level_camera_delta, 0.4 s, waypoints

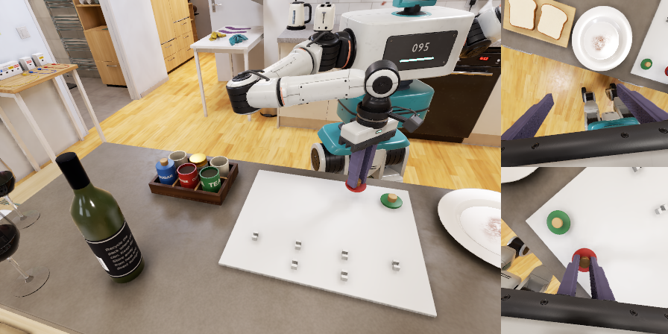R 250 457 534, 0 100 0, -88 0 -48, 20. L 625 210 542, 0 100 0, -99 0 -14, 128. Base. Camera 1445, -3 60 80, 100 5 0

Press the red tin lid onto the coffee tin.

R426443510500500500490 L500500500 B500500500
